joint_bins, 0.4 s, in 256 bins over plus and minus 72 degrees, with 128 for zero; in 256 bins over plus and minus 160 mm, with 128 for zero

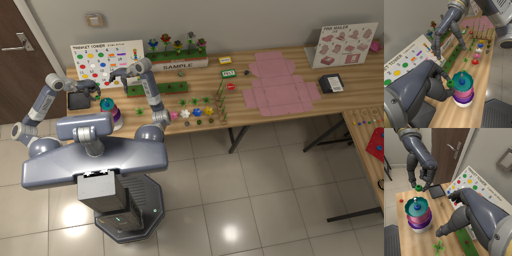R joints 18 51 -23 89 60 -105 -3, 498 -78 299, -26 27 -93, 71 70 0, 94, tips 15 -7 124, 21 101 125, 4 101 125, -12 102 122, -28 101 104. L joints 38 63 -60 99 83 -81 13, 451 42 292, -30 -29 -91, -70 71 0, 10, tips 16 -29 124, 15 -63 125, 6 -44 68, -10 -41 60, -22 -40 54. Torso joints 591. Base. Camera -386 -211 1685, 38 -15 -91, -17 -98 8

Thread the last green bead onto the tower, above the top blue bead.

128 128 128 128 128 128 128 248 128 128 128 128 128 128 128 128 128 128 128 128 128 128 128 122 133 130 127 129 128 135 0 128 128 128 128 128 128 128 128 128 128 128 128 128 128 128 129 128 128 128
